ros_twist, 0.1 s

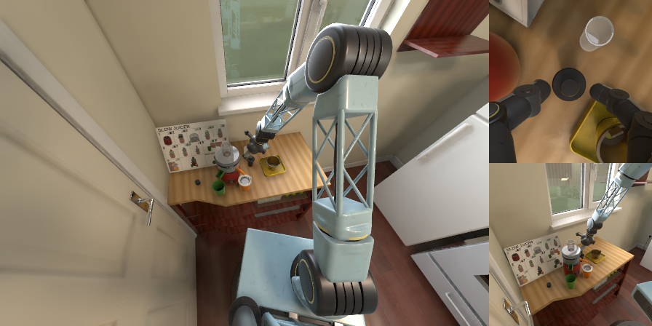R 670 286 123, 22 25 -94, 79 -62 2, 47, tips 0 -36 176, 30 125 156, 0 34 178, -30 125 156. Camera 12 216 919, 59 10 -80, 17 -99 0

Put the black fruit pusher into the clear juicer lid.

twist: {linear: {x: -0.001, y: 0.000, z: -0.068}, angular: {x: 0.00, y: 0.00, z: 0.00}}
gripper: {position: 0.038}
thumb: {thumb_x: 0.000, thumb_y: 0.022, thumb_z: 0.000}
index: {index_x: 0.000, index_y: 0.000, index_z: 0.000}
middle: {middle_x: 0.000, middle_y: -0.019, middle_z: 0.000}
ring: {ring_x: 0.000, ring_y: 0.000, ring_z: 0.000}
